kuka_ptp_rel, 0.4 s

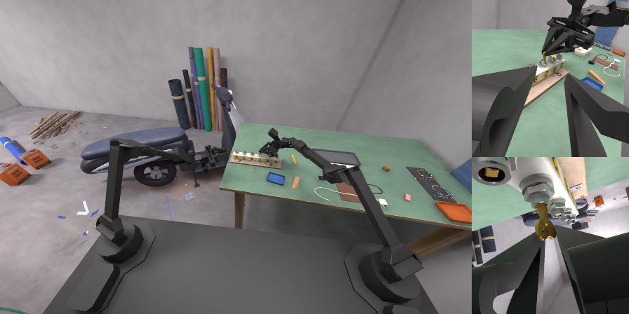R joints 25 61 37 55 51 -73, 643 -58 901, 24 81 -53, -96 28 0, 10. L joints 20 33 105 127 58 33, 540 143 947, 45 -89 -6, -89 -45 0, 26. Camera -124 10 1514, 74 8 -66, 11 -99 0

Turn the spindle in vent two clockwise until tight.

R: PTP_REL {A1 1.45, A2 0.12, A3 -2.10, A4 -10.90, A5 0.45, A6 12.32}
R: GRIP(10.2)
